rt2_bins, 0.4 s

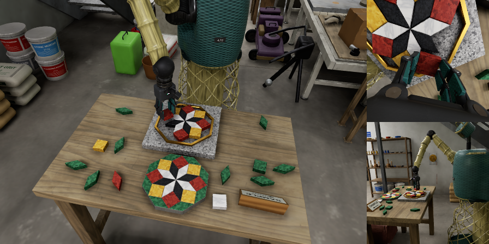R 589 -302 96, -1 0 -100, 51 -86 0, 49. Base. Camera 1458 -282 852, -72 5 -69, 6 100 1

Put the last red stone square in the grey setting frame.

0 129 128 126 128 128 128 167 128 128 128
